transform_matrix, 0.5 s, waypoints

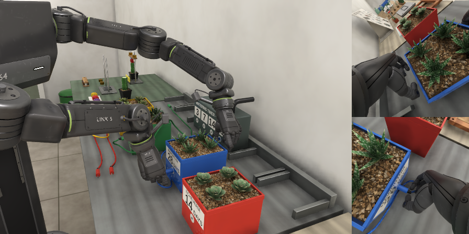R 513 74 854, -11 61 -79, 61 -58 -53, 7, tips 15 26 90, 15 54 91, 5 36 61, -8 34 54, -18 33 48. L 647 203 904, -14 1 -99, -71 70 10, 22, tips 13 -15 91, 14 -62 92, 5 -37 63, -8 -34 56, -18 -33 51. Base. Camera 802 -510 1300, -36 85 -38, 92 39 1
right matrix: 0.782 0.615 -0.106 0.513 0.541 -0.583 0.606 0.074 0.310 -0.531 -0.788 0.854; gripper: 0.007; thumb: 0.015 0.026 0.090; index: 0.015 0.054 0.091; middle: 0.005 0.036 0.061; ring: -0.008 0.034 0.054; little: -0.018 0.033 0.048
left matrix: -0.694 -0.707 -0.135 0.647 -0.714 0.700 0.008 0.203 0.089 0.102 -0.991 0.904; gripper: 0.022; thumb: 0.013 -0.015 0.091; index: 0.014 -0.062 0.092; middle: 0.005 -0.037 0.063; ring: -0.008 -0.034 0.056; little: -0.018 -0.033 0.051
base: 0.000 0.000 0.000

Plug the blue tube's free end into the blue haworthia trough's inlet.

right matrix: 0.781 0.615 -0.106 0.517 0.541 -0.583 0.607 0.055 0.311 -0.532 -0.788 0.879; gripper: 0.012; thumb: 0.015 0.022 0.090; index: 0.015 0.056 0.091; middle: 0.005 0.037 0.065; ring: -0.008 0.034 0.055; little: -0.018 0.033 0.049
left matrix: -0.631 -0.763 -0.141 0.636 -0.768 0.640 -0.021 0.203 0.107 0.095 -0.990 0.970; gripper: 0.016; thumb: 0.014 -0.018 0.090; index: 0.014 -0.056 0.091; middle: 0.004 -0.037 0.062; ring: -0.008 -0.033 0.055; little: -0.018 -0.033 0.050
